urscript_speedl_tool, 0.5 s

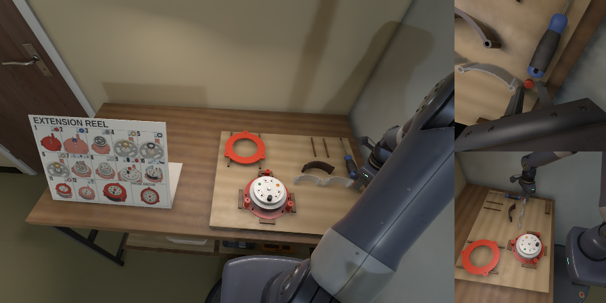R 464 668 391, 0 100 0, 81 0 58, 29. Base. Camera 1511, 0 78 62, 100 0 0

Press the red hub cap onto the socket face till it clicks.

speedl(in_tool([0.000, 0.001, 0.019, 0.00, 0.00, 0.00]), a=5)
rq_move(187)
set_base([0.000, 0.000, 0.000])
